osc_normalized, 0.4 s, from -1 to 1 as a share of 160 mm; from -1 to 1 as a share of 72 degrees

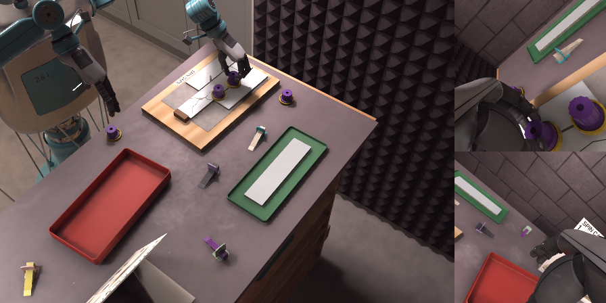R 508 -27 250, 0 0 -100, 100 0 0, 96, tips 15 -12 123, 21 106 124, 4 106 125. L 539 385 68, -1 0 -100, -95 -31 1, 20, tips 15 -29 124, 24 -65 125, 6 -64 124. Base. Camera 1371 -374 1130, -47 40 -79, 69 73 -3

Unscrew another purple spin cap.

[0.000, 0.000, 0.000, 0.000, 0.000, 0.000, -1.00, 0.000, 0.000, 0.000, 0.000, 0.000, 0.000, 0.000, 0.000, 0.000, 0.006, 0.000, 0.006, 0.000, -0.001, 0.621, 0.89, 0.002, -0.007, -0.002, 0.000, 0.000, 0.000, 0.000, 0.000, 0.000, 0.000, 0.000, 0.000]
